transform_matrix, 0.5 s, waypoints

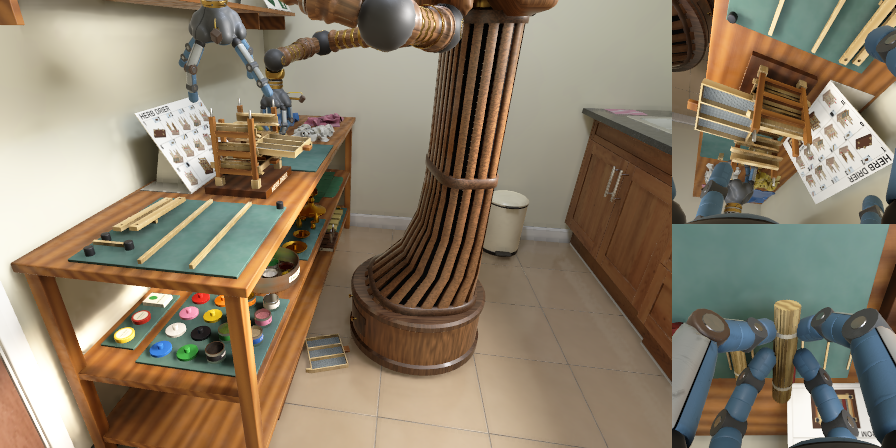R 611 -174 920, 3 -1 -100, 84 54 2, 26, tips 0 -22 178, 26 2 178, 2 23 177, -22 -2 177. L 674 405 1182, 5 -25 -97, 56 81 -18, 180, tips 0 100 179, 146 0 157, 0 -99 179, -145 0 158. Base. Camera 427 1475 1302, -3 -90 -44, -100 4 0
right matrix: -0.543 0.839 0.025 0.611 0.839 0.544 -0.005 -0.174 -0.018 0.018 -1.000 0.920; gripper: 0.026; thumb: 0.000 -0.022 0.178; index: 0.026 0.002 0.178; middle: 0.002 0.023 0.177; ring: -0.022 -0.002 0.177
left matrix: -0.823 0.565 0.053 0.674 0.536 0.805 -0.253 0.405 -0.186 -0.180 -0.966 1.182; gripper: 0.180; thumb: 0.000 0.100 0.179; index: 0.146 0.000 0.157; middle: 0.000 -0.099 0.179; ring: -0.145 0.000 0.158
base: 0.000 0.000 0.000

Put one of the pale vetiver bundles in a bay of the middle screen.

right matrix: -0.533 0.845 0.044 0.479 0.846 0.534 -0.011 -0.059 -0.033 0.032 -0.999 0.995; gripper: 0.011; thumb: 0.000 -0.016 0.175; index: 0.019 -0.002 0.174; middle: -0.004 0.012 0.172; ring: -0.013 0.004 0.173
left middle: 0.000 -0.100 0.179; ring: -0.146 0.000 0.158
